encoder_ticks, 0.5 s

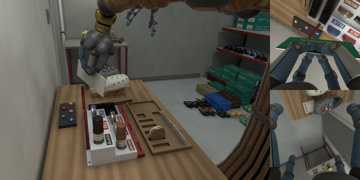R joints 83 90 -71 127 80 -96 83, 591 -475 415, 37 -17 -91, 67 -63 39, 195, tips 0 -110 179, 109 0 179, 0 109 179, -109 0 179. L joints 24 95 -97 89 82 -67 63, 809 -16 267, 31 -17 -94, -95 5 -32, 3, tips 0 11 178, 10 0 178, -1 -12 178, -12 -1 178. Torso joints 365. Camera 646 774 531, -3 -91 -40, -100 2 3
2991,3078,1245,3489,2954,959,2994,195,0,-110,179,109,0,179,0,109,179,-109,0,179,2325,3130,950,3066,2984,1285,2768,3,0,11,178,10,0,178,-1,-12,178,-12,-1,178,365

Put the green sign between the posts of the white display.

2992,3076,1243,3490,2952,959,2995,195,0,-110,179,109,0,179,0,109,179,-109,0,179,2333,3120,988,2908,3159,1176,2356,0,-1,-11,163,-21,-2,154,3,20,154,19,4,155,366
